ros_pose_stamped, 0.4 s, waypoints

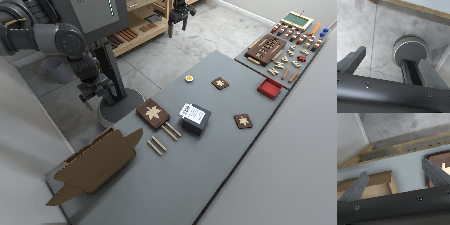R 486 -259 1030, 0 0 -100, 0 100 0, 110. L 383 339 1077, 0 0 -100, 0 -100 0, 110. Base. Camera 973 -359 1594, -35 41 -84, 71 70 4
right_pose: {position: {x: 0.4863, y: -0.2585, z: 1.0298}, orientation: {x: 0.000, y: -1.000, z: 0.000, w: 0.001}}
right_gripper: {position: 0.1100}
left_pose: {position: {x: 0.3834, y: 0.3393, z: 1.0768}, orientation: {x: -1.000, y: 0.000, z: -0.002, w: 0.001}}
left_gripper: {position: 0.1100}
base: {forward: 0.0000, left: 0.0000, turn_left: 0.000}

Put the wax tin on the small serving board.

right_pose: {position: {x: 0.4864, y: -0.2584, z: 1.0300}, orientation: {x: 0.000, y: -1.000, z: 0.000, w: 0.001}}
left_pose: {position: {x: 0.4780, y: 0.3050, z: 1.0773}, orientation: {x: -0.998, y: 0.000, z: -0.060, w: 0.000}}
left_gripper: {position: 0.0884}
